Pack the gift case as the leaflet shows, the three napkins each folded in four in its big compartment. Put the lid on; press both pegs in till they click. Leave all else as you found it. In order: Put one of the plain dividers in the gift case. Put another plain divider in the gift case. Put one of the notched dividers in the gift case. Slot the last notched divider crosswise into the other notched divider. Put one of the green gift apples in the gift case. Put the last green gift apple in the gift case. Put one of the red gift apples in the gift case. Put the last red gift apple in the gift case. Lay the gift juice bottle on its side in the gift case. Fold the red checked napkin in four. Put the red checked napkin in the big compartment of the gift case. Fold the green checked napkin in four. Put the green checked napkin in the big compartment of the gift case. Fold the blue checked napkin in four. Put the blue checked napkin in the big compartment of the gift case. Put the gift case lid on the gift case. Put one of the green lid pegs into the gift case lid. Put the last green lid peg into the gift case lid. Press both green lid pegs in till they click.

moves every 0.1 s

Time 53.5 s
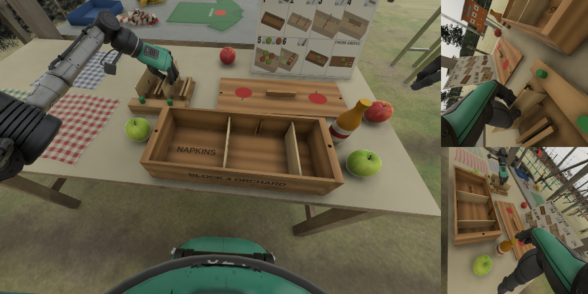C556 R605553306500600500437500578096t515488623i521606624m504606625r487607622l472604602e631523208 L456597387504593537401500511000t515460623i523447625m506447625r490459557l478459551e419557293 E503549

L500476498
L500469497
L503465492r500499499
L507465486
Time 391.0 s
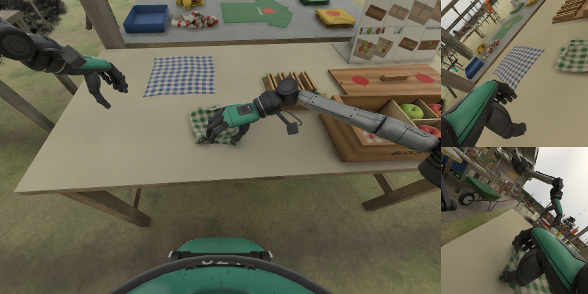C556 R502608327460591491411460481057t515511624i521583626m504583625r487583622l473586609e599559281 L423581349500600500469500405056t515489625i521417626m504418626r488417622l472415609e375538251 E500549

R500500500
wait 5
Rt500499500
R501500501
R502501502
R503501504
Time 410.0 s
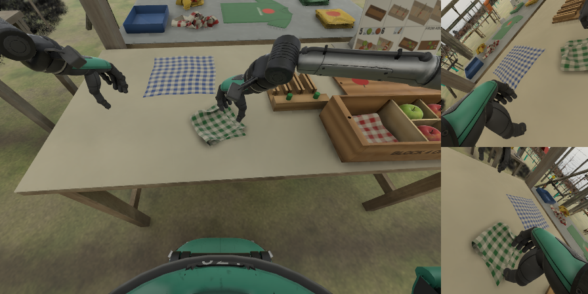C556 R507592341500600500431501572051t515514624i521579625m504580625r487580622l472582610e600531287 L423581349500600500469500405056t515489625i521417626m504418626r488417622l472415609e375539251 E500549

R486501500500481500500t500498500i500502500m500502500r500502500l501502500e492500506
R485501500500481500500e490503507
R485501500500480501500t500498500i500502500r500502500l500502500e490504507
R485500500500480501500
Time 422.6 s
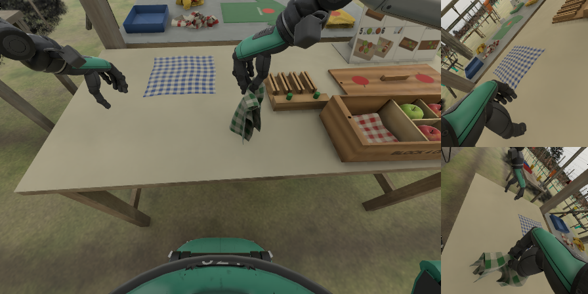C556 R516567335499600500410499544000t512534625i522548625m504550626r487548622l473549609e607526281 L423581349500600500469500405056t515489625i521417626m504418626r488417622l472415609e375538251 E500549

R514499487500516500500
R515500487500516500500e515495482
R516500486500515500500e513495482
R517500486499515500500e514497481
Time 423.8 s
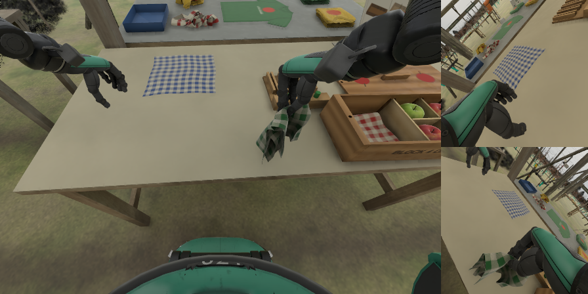C557 R536567318499600500452499588000t512534625i522548625m504550626r487548622l473549609e623525257 L423581348500600500469500405056t515489625i521417626m504418626r488417622l472415609e375538251 E500549

R513500489499511500500
R509500492500508500500
R506500495500505499500
hold
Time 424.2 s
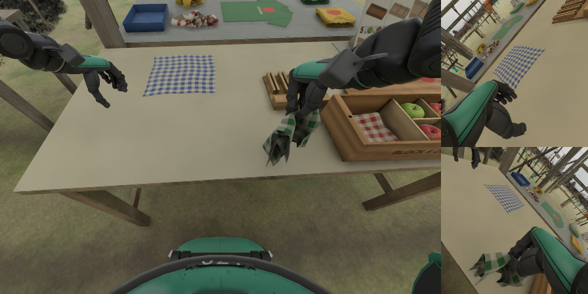C557 R539567315500600500461500592000t512534625i522548625m504550626r487548622l473549609e624526253 L423581348500600500469500405056t515489625i521417626m504418626r488417622l472415609e375538251 E500549

R501499499
hold
hold
R500500500500501500500
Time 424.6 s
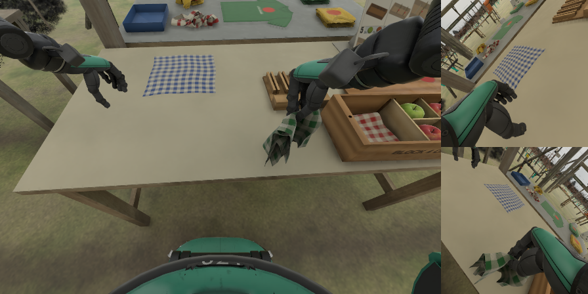C557 R539567315500600500461500592000t512534625i522548625m504550626r487548622l473549609e624526253 L423581348500600500469500405056t515489625i521417626m504418626r488417622l472415609e375538251 E500549

hold
R500500500
hold
hold
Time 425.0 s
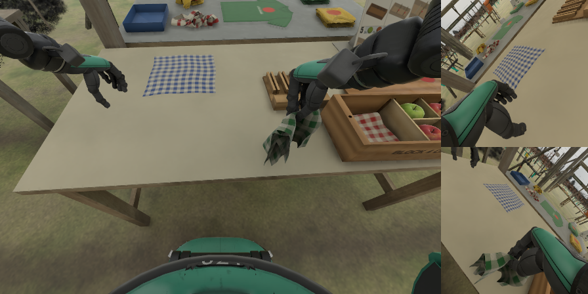C557 R539567315500600500462500592000t512534625i522548625m504550626r487548622l473549609e624526253 L423581348500600500469500405056t515489625i521417626m504418626r488417622l472415609e375538251 E500549

hold
hold
hold
hold
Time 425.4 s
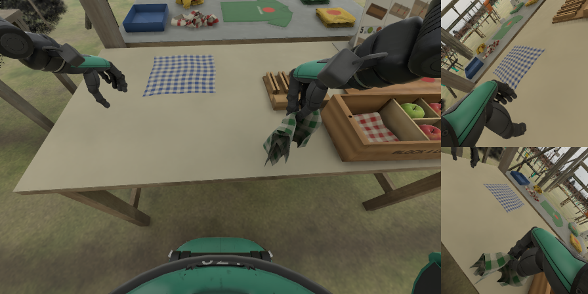C557 R539567315500600500462500592000t512534625i522548625m504550626r487548622l473549609e624526253 L423581348500600500469500405056t515489625i521417626m504418626r488417622l472415609e375538251 E500549

hold
hold
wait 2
R502500499499500500500
R505500498498500500500
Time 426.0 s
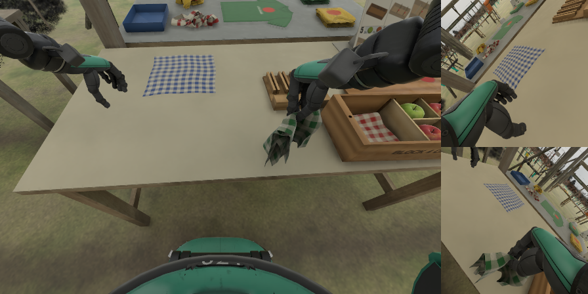C557 R540567315500600499462501592000t512534625i522548625m504550626r487548622l473549609e624526253 L423581348500600500469500405056t515489625i521417626m504418626r488417622l472415609e375538251 E500549

R510500496496501500500
R514500494494502500500
R518500493492503499500
R521500492490503499500
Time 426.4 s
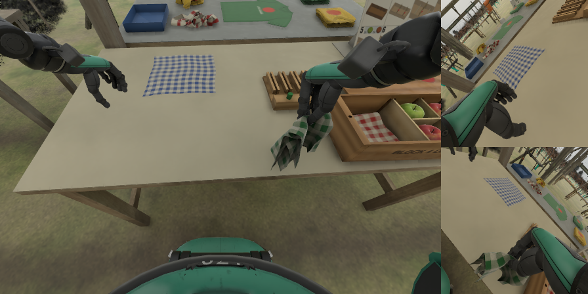C557 R546567312500600490465509593000t512534625i522548625m504550626r487548622l473549609e626527249 L423581348500600500469500405056t515489625i521417626m504418626r488417622l472415609e375538251 E500549

R522501491490503499500
R522501491490503499500
R522501491490503499500
R523501491491503499500
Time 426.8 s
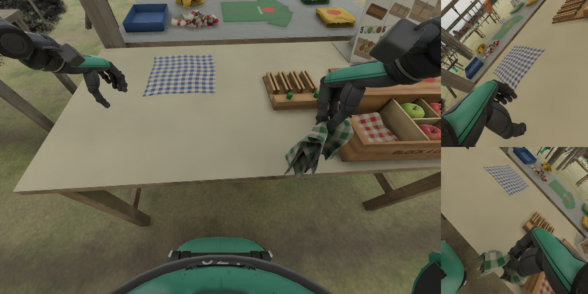C557 R555568308500597477469522592000t512534625i522548625m504550626r487548622l473549609e627528244 L423581348500600500469500405056t515489625i521417626m504418626r488417622l472415609e375538251 E500549

R525501491493503499500
R526501490494503498500
R528501489495504498500
R529502489495504498500
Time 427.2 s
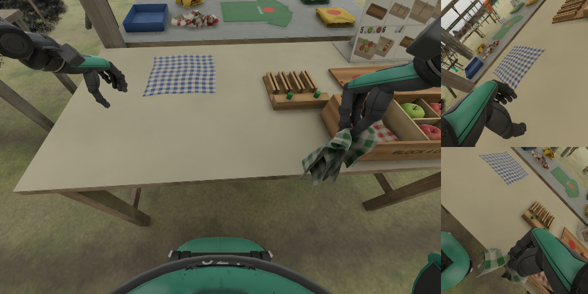C557 R565568304501595469474530592000t512534625i522548625m504550626r487548622l473549609e628529237 L423581348500600500469500405056t515489625i521417626m504418626r488417622l472415609e375538251 E500549

R529502489496504498500
R528502490496503499500
R529502490497503499500
R529502491497504498500
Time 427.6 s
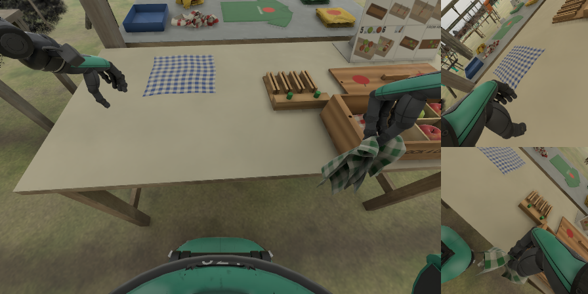C557 R577569300501594465478535591000t512534625i522548625m504550626r487548622l473549609e629531227 L423581348500600500469500405056t515489625i521417626m504418626r488417622l472415609e375538251 E500549

R530502493498504498500e499506482
R530502496499504498500e499506483
R531503498500505498500e499506483
R531502498501505498500e499505484
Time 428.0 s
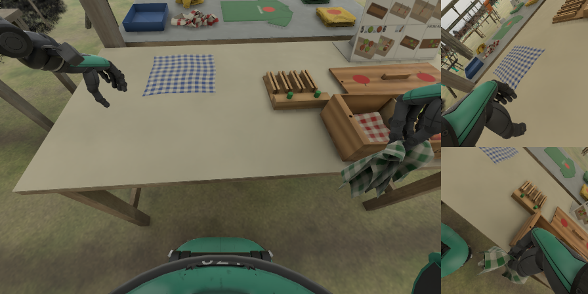C557 R589570298501593464485536592000t512534625i522548625m504550626r487548622l473549609e628533220 L423580348500600500469500405056t515489625i521417626m504418626r488417622l472415609e375538251 E500549

R532503498501505498500e497505485
R531503498501504498500e497503486
R532503499501504498500e498504487
R531502499501505498500
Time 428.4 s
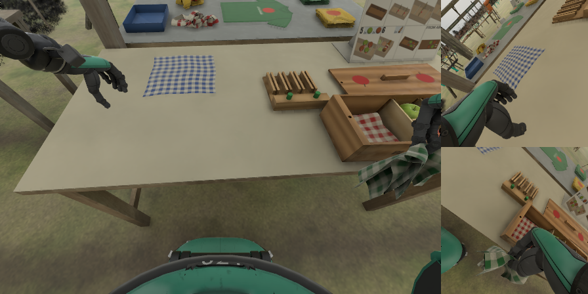C557 R601572298501594465492535593000t512534625i522548625m504550626r487548622l473549609e627535214 L423581348500600500469500405056t515489625i521417626m504418626r488417622l472415609e375538251 E500549

R529503500501505498500
R526504501501504498500
R522504503501503498500
R518505504501502498500
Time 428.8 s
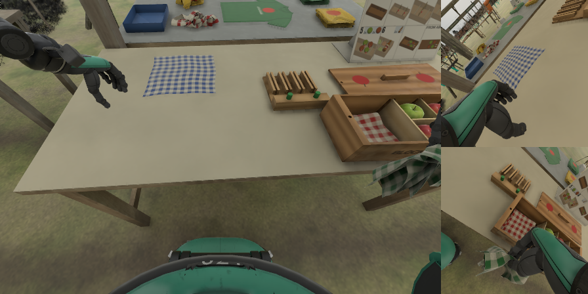C557 R611573298501594466498534594000t512534625i522548625m504550626r487548622l473549609e626536211 L423581348500600500469500405056t515489625i521417626m504418626r488417622l472415609e375538251 E500549

R515505506502502499500
R512505507
R511505508501501500500
R510506508501501499500
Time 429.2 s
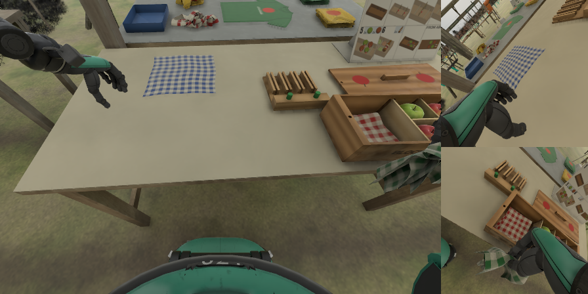C557 R617575301501595468499532595000t512534625i522548625m504550626r487548622l473549609e626535212 L423581348500600500469500405056t515489625i521417626m504418626r488417622l472415609e375538251 E500549

R509506509502501499500
R508505509
R506504511501501500500
R503503512
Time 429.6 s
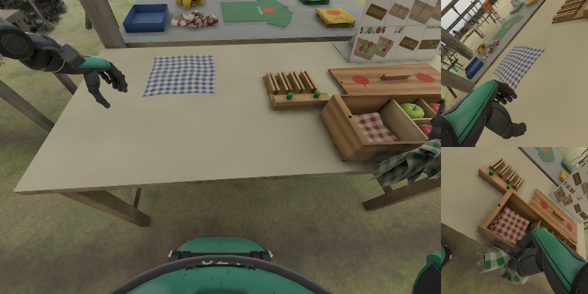C557 R619578305501595469501531595000t512534625i522548625m504550626r487548622l473549609e627535214 L423581348500600500469500405056t515489625i521417626m504418626r488417622l472415609e375538251 E500549

R501502513
R499502513
R499502513
R499503513
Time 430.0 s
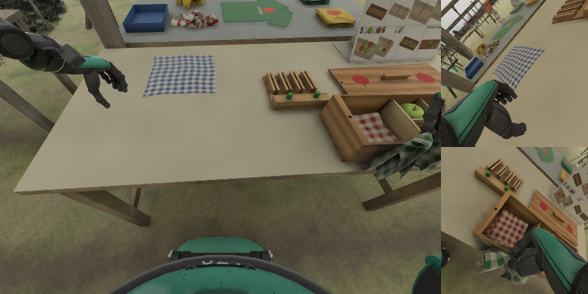C557 R619579311501595469501531595000t512534625i522548625m504550626r487548622l473549609e628534219 L423581348500600500469500405056t515489625i521417626m504418626r488417622l472415609e375538251 E500549

R500503514
R499502514
R499502514
R499502513
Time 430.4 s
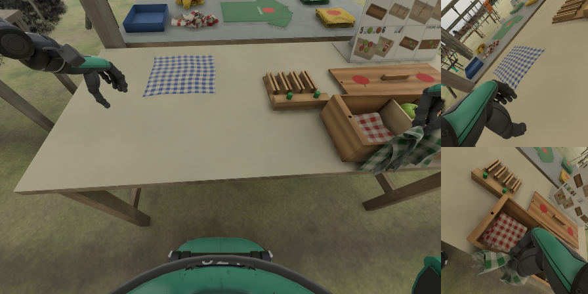C557 R619580316501595469501531595000t512534625i522548625m504550626r487548622l473549609e628533225 L423581348500600500469500405056t515489625i521417626m504418626r488417622l472415609e375538251 E500549

R500503513501500500500
R499503513502500500500
R499504513
R499504513502500499500
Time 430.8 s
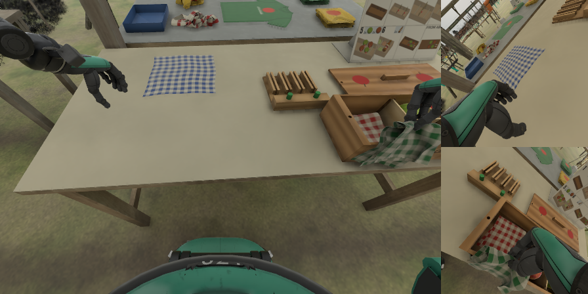C557 R619581322501596471501529596000t512534625i522548625m504550626r487548622l473549609e628532229 L423581348500600500469500405056t515489625i521417626m504418626r488417622l472415609e375538251 E500549

R500504514
R499504514502500500500
R499504513
R499504513502500500500
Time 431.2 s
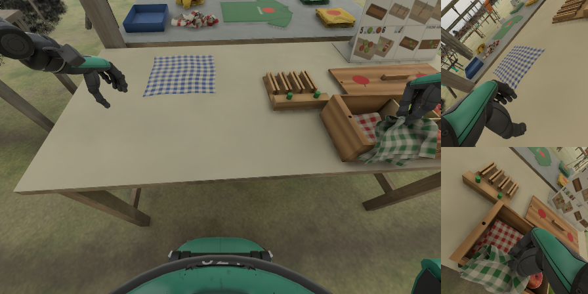C557 R619583327501596472501528596000t512534625i522548625m504550626r487548622l473549609e628531233 L423581348500600500469500405056t515489625i521417626m504418626r488417622l472415609e375538251 E500549

R500503512
R500503510502500500500
R500502507
R500501504
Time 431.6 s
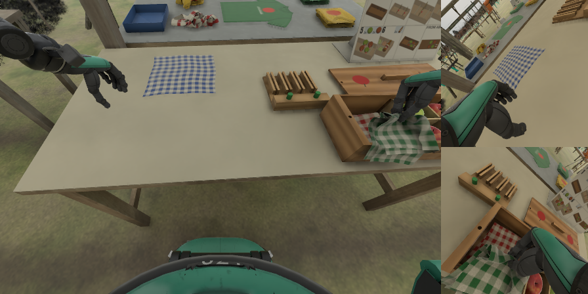C557 R619584331501597474501526597000t512534625i522548625m504550626r487548622l473549609e628531236 L423581348500600500469500405056t515489625i521417626m504418626r488417622l472415609e375538251 E500549

hold
R499500501
hold
hold
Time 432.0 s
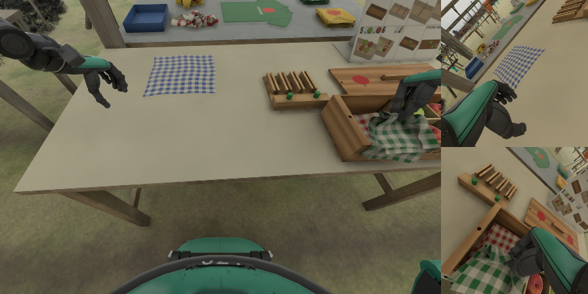C557 R618585331501597474501526597000t512534625i522548625m504550626r487548622l473549609e628531237 L423581348500600500469500405056t515489625i521417626m504418626r488417622l472415609e375538251 E500549

hold
hold
hold
hold
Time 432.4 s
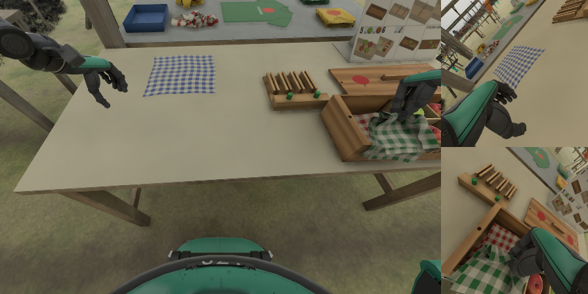C557 R618585331501597474501526597000t512534625i522548625m504550626r487548622l473549609e628531237 L423581348500600500469500405056t515489625i521417626m504418626r488417622l472415609e375538251 E500549

hold
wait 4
R500500501
R501500503501500500500
R501501504502500500500
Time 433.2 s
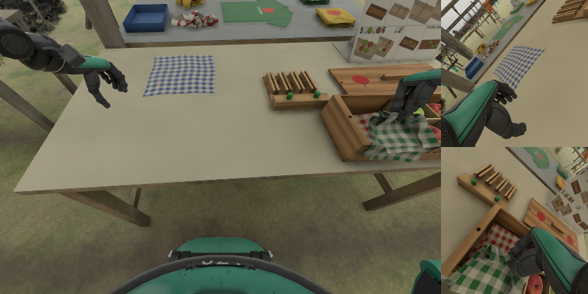C557 R619585332501597475501525597000t512534625i522548625m504550626r487548622l473549609e628531237 L423581348500600500469500405056t515489625i521417626m504418626r488417622l472415609e375538251 E500549

R501502505503500500500
R501502505503500500500
R501502505503500500500
R501502505503500500500
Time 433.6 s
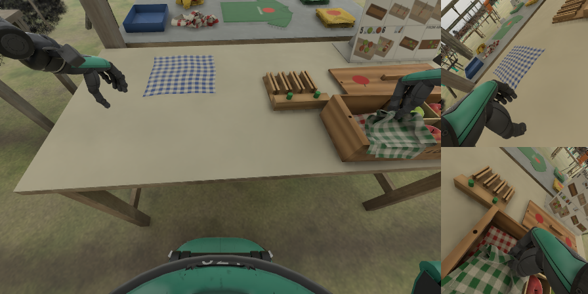C557 R619586334501598479501521598000t512534625i522548625m504550626r487548622l473549609e628531237 L423581348500600500469500405056t515489625i521417626m504418626r488417622l472415609e375538251 E500549

R500502505503500500500
R500502505503500500500
R501502505503499500500
R501502505503499501500
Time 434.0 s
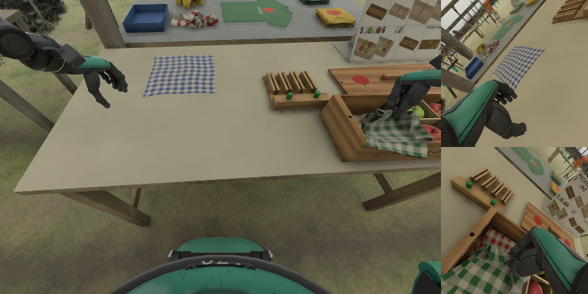C557 R619587337501599483500517599000t512534625i522548625m504550626r487548622l473549609e628531238 L423581348500600500469500405056t515489625i521417626m504418626r488417622l472415609e375538251 E500549

R501501505503500501500
R501501505503500500500
R501502505504500500500
R500503505504500500500
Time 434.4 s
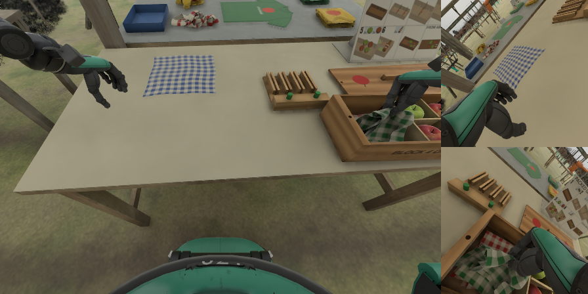C557 R620587339500599488500512599000t512534625i522548625m504550626r487548622l473549609e628532238 L423581348500600500469500405056t515489625i521417626m504418626r488417622l472415609e375538251 E500549

R500503505503500500500
R500503504503500500500
R501503504504499500500
R501503504504499500500
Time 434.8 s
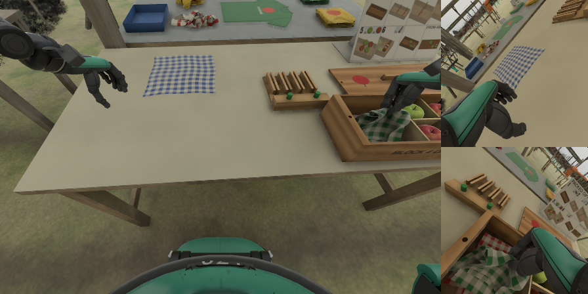C557 R620589341500600492499508600000t512534625i522548625m504550626r487548622l473549609e628532237 L423581348500600500469500405056t515489625i521417626m504418626r488417622l472415609e375538251 E500549

R500503504504500500500
R500504504504500500500
R500504504504500500500
R500504504504500500500
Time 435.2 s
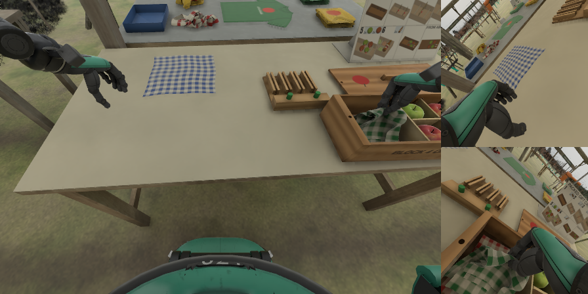C557 R620590343500600498499502600000t512534625i522548625m504550626r487548622l473549609e628532237 L423581348500600500469500405056t515489625i521417626m504418626r488417622l472415609e375538251 E500549

R500504503504500500500
R500505503503499500500
R500504503504499501500
R500504504504500501500
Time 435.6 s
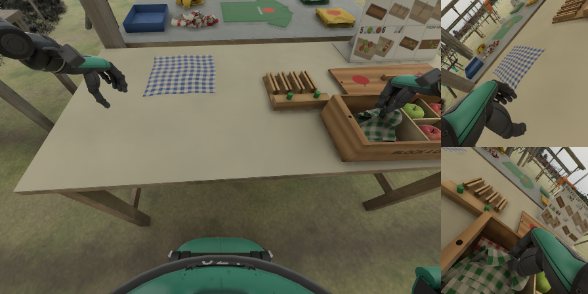C557 R620592344500600503498497600000t512534625i522548625m504550626r487548622l473549609e628532236 L423581348500600500469500405056t515489625i521417626m504418626r488417622l472415609e375538251 E500549

R500504504504500500500
R500504504504500500500
R500504503504500500500
R501505502503500500500
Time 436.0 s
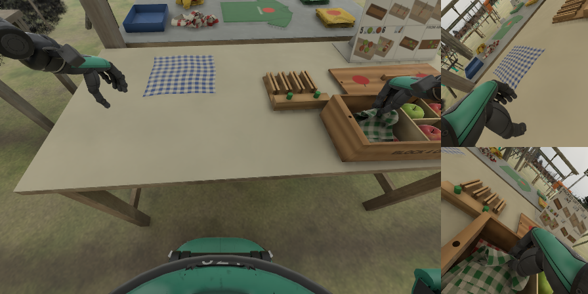C557 R620594346500600508498492600000t512534625i522548625m504550626r487548622l473549609e628533236 L423581348500600500469500405056t515489625i521417626m504418626r488417622l472415609e375538251 E500549

R500505502503499500500
R500505503503500500500
R500506502503500500500
R500506502503500500500
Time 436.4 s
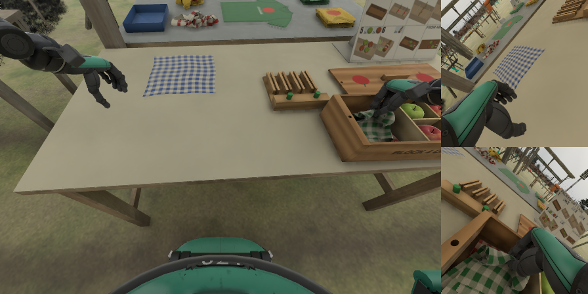C557 R620597347500599512498488599000t512534625i522548625m504550626r487548622l473549609e628533236 L423581348500600500469500405056t515489625i521417626m504418626r488417622l472415609e375538251 E500549

R500506501503500500500
R500505501503500500500
R500505500503500500500
R500506500503500500500
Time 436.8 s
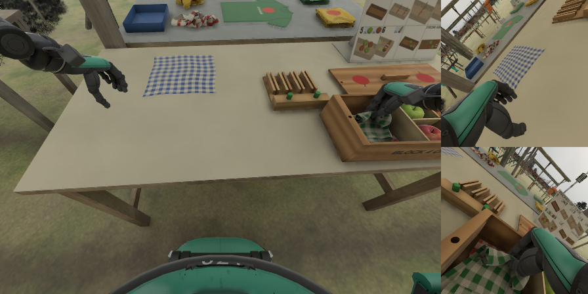C557 R620599348500599516498484599000t512534625i522548625m504550626r487548622l473549609e628533236 L423581348500600500469500405056t515489625i521417626m504418626r488417622l472415609e375538251 E500549

R500506500
R500506501502500501500
R500506501503500500500
R500506501503500500500
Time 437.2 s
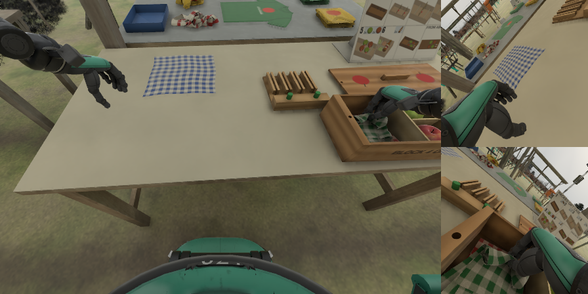C557 R620601348499598519498481598000t512534625i522548625m504550626r487548622l473549609e628533236 L423581348500600500469500405056t515489625i521417626m504418626r488417622l472415609e375538251 E500549

R500504500502500500500
R501502500
R500501500501500500500
hold
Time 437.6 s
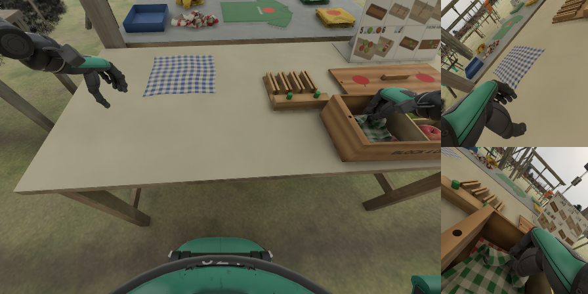C557 R620602349499598521498479598000t512534625i522548625m504550626r487548622l473549609e628534236 L423581348500600500469500405056t515489625i521417626m504418626r488417622l472415609e375538251 E500549

hold
hold
R501500500
hold
R501501500
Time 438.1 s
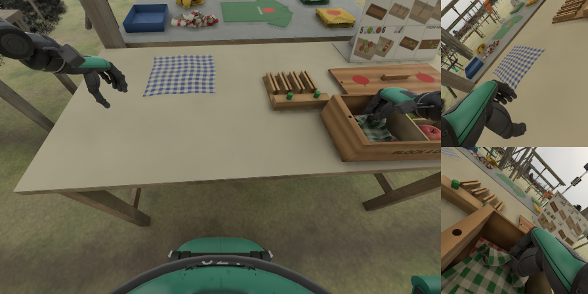C557 R620602349499598521498479598000t512534625i522548625m504550626r487548622l473549609e628534236 L423581348500600500469500405056t515489625i521417626m504418626r488417622l472415609e375538251 E500549

R501502500
R502502500
R503503500
R503503500
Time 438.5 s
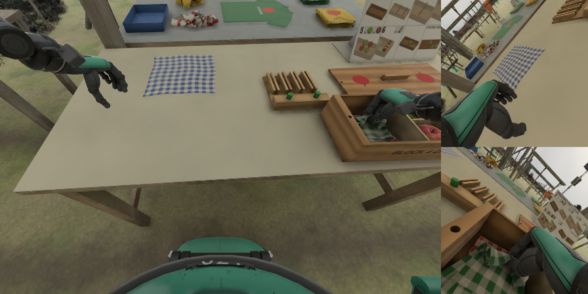C557 R621604349499598521498479598000t512534625i522548625m504550626r487548622l473549609e628534236 L423581348500600500469500405056t515489625i521417626m504418626r488417622l472415609e375538251 E500549

R502503500
hold
R501501500
hold
